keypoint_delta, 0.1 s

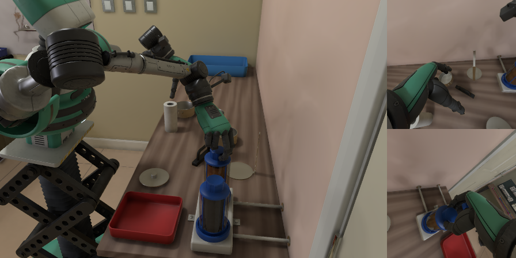R 71 457 701, 1 100 0, 55 0 -84, 34, tips 15 22 124, 24 70 125, 5 71 125, -9 40 60, -21 39 54. L -15 396 970, 11 94 -32, -95 0 -32, 96, tips 15 12 123, 23 -106 124, 6 -106 125, -10 -40 66, -21 -39 60. Base. Camera 656, 0 48 88, 100 0 0

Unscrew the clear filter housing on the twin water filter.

R501500499495499476503499526t502530491i499485496m500485494r500500499l500500499 L500500500501500500501499500t500500500i500500500r500500501l500500500 B500500500
